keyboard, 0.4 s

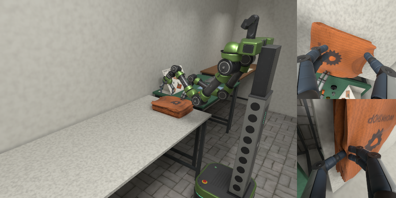R 376 788 2057, -49 78 -38, -36 -58 -73, 3, tips 0 -10 143, 12 11 145, -12 10 145. L 191 658 1878, 0 100 0, -93 0 36, 89, tips 0 54 146, 12 -53 147, -12 -53 147. Base. Camera 1670, 1 36 93, 100 -3 0

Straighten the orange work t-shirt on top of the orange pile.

R> d2 r5 k10 q3 j7 z24 thumb 0 -12 3 index 0 11 2 middle 0 10 3
